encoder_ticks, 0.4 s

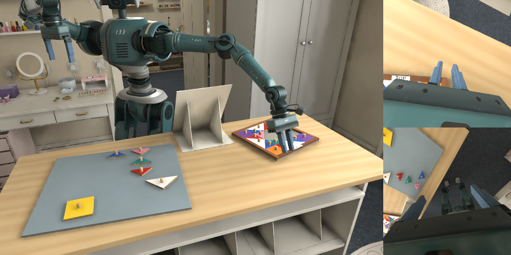R joints 119 10 -91 83 -62 97 -105, 416 18 404, 0 0 -100, 0 -100 0, 110. L joints 84 101 -131 46 -45 33 -15, 149 860 77, 24 37 -90, 83 -55 0, 23. Torso joints 483. Base. Camera 1074 1006 613, -76 -47 -45, -51 86 -4
3396,2163,1016,2995,1337,3156,851,110,3002,3195,552,2575,1538,2422,1882,23,483,0,0,2048

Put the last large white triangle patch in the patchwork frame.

3396,2163,1017,2995,1337,3156,851,110,2892,3081,748,2588,1253,2512,2303,23,483,0,0,2048
